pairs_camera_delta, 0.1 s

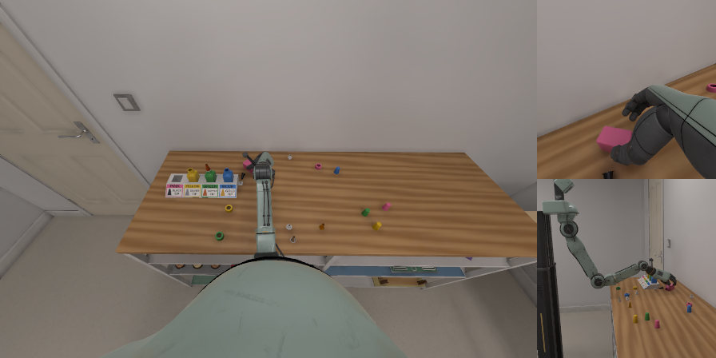R -75 -87 965, -54 10 84, 65 -58 48, 65, tips 20 14 149, 31 98 150, 8 98 150, -14 48 79. Base. Head 5 50. Camera 758, 0 -64 -77

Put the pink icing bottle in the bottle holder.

position x=+0 y=+2 z=+2 rotation rx=+0.0 ry=+0.0 rz=-0.1 grip=+1 thumb thumb_x=+0 thumb_y=+0 thumb_z=+0 index index_x=+0 index_y=-1 index_z=+0 middle middle_x=+0 middle_y=+0 middle_z=+0 ring ring_x=+0 ring_y=+0 ring_z=+0 | head pan=+0.1 tilt=+0.0
